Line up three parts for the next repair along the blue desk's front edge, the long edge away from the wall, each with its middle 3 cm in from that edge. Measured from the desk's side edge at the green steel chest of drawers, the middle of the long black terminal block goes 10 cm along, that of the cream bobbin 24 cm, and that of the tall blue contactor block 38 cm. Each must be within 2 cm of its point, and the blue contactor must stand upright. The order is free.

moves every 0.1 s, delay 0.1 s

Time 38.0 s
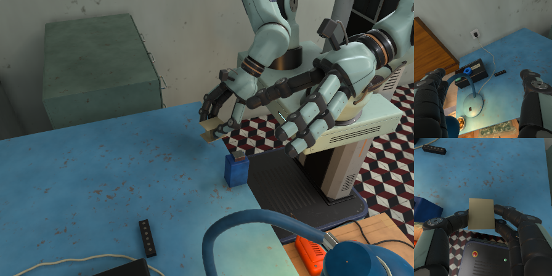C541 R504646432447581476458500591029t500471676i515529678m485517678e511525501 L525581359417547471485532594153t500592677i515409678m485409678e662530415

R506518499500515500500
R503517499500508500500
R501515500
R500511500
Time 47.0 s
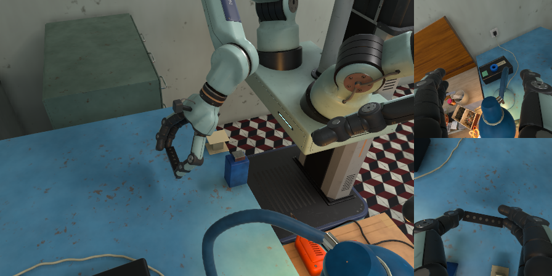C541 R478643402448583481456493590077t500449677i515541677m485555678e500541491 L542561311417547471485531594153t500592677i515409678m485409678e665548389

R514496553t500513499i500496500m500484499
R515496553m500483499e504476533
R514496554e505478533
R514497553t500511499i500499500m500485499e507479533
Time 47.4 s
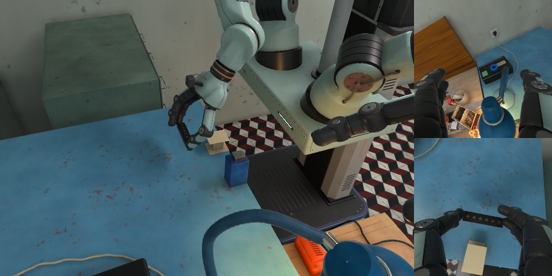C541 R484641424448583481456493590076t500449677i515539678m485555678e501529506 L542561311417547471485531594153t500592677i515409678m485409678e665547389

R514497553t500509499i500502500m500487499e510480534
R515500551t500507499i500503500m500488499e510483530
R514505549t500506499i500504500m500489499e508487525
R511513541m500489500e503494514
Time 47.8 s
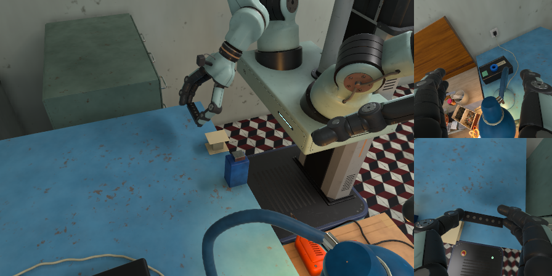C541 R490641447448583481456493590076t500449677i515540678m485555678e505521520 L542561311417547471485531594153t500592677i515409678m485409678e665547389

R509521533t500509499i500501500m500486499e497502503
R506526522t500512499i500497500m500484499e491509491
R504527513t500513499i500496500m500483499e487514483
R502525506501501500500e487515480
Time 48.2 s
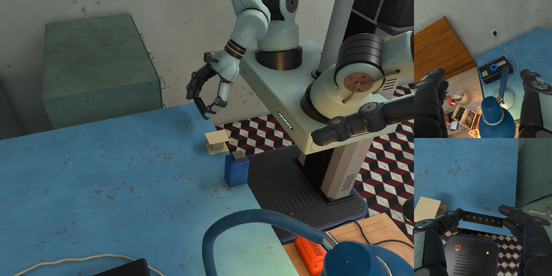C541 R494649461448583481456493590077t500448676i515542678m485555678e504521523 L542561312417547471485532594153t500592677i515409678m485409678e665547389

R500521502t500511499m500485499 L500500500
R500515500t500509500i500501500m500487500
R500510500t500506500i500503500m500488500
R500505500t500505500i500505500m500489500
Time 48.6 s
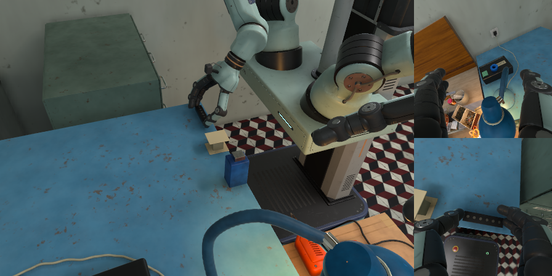C541 R494658463448584482457492590076t500449676i515539678m485555678e499527515 L542561311417547471485532594153t500592677i515409678m485409678e665547389

Rm500488499
Rt500508499i500499500m500486499
Rt500512499i500496500m500483499
Rt500513499i500495500
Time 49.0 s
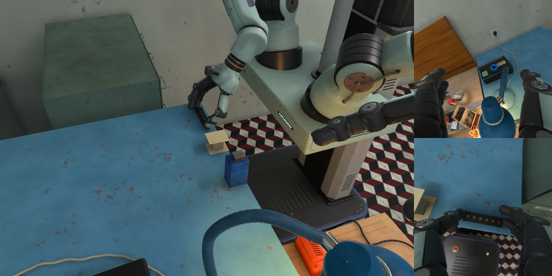C541 R494659463448584482457492590078t500448677i515543678m485555678e499527514 L542561311417547471485532594153t500592677i515409678m485409678e665547389

R500501500t500508500i500498500m500489500
Rt500502500i500502500m500497500
Rt500499500i500504500m500501500
Rt500498500i500504500
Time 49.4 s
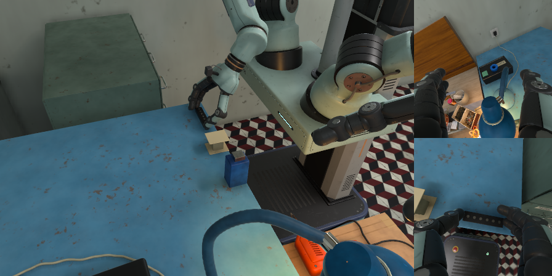C541 R495659463448583482457492590076t500449677i515539678m485556678e499527514 L542561311417547471485532594153t500592677i515409678m485409678e665547389

Rt500498500i500503500
Rt500497500i500503500m500500501
Rt500494500i500505500m500503500
Rt500490500i500511500m500507500
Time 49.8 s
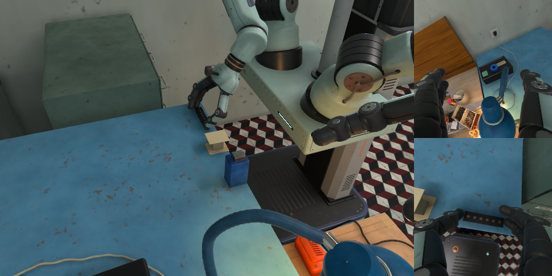C541 R494659463448583482457493590081t500447676i515544678m485558678e499527514 L542561311417547471485532594153t500592677i515409678m485409678e665547389

Rt500488500i500514501m500510500
Rt500489500i500512501m500506500
Rt500492500i500507500m500501500
Rm500497500
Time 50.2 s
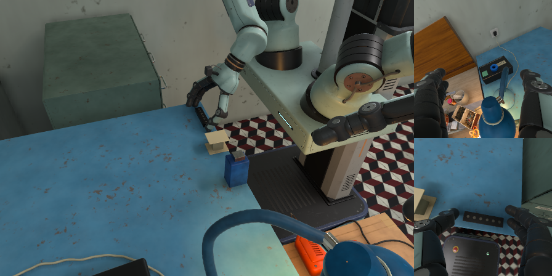C541 R494659463448583482457493590103t500436677i515558679m485566678e499527514 L542561311417547471485532594153t500592677i515409678m485409678e665547389

R500499500t500493500i500505500m500501500
R500493500t500489499i500508500m500505500
R500485500i500509500m500507500
R500474500t500499500m500504500
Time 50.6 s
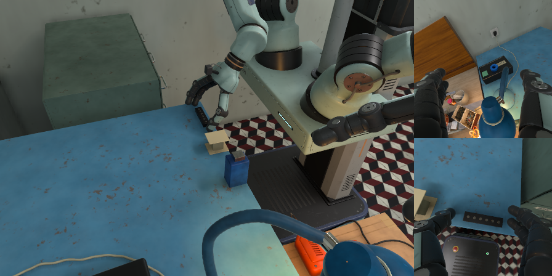C541 R494657463448583482457492590116t500427676i515564678m485568678e499527515 L542561311417547471485532594153t500592677i515409678m485409678e665547389

R500464500t500503501e519477532
R500455500m500499500
R500451500t500502500
R500448500
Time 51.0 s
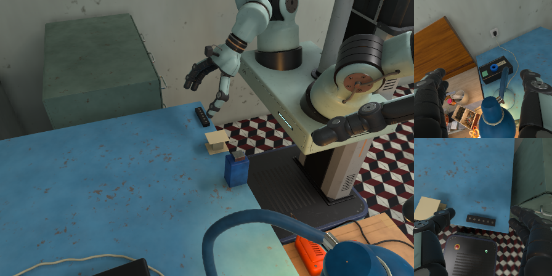C541 R494641463448583482457492590118t500429677i515569678m485570678e508517528 L541561311417547471485532594153t500592677i515409678m485409678e665548389

R500450500
R499456500
R499464499
R500474500
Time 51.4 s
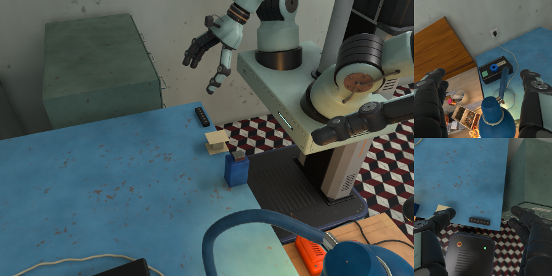C541 R495621463448583482457493590117t500429676i515569678m485570678e521509544 L542561312417547471485532594153t500592677i515409678m485409678e665548389

R500483500
R499491500500500500500
hold
hold
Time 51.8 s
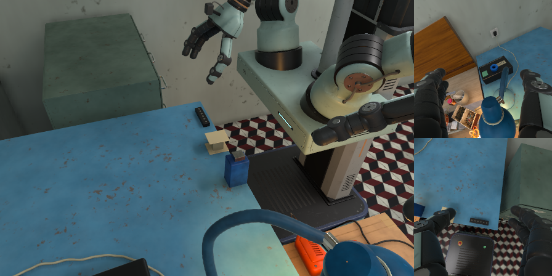C541 R494614463448584482457493590117t500429676i515569678m485570678e526507549 L542561311417547471485532594153t500592677i515409678m485409678e665547389

hold
hold
hold
hold
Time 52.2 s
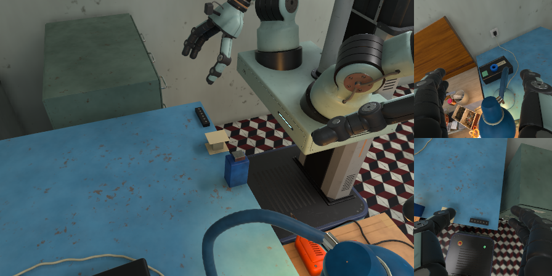C541 R494615463448584482457493590117t500429676i515569678m485570678e526507549 L542561311417547471485532594153t500592677i515409678m485409678e665547389

hold
hold
hold
hold
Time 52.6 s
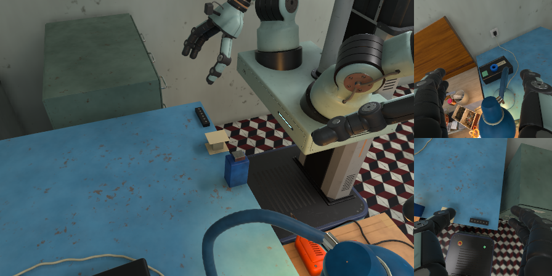C541 R494615463448584482457493590117t500429676i515569678m485570678e526507549 L542561311417547471485532594153t500592677i515409678m485409678e665547389

done
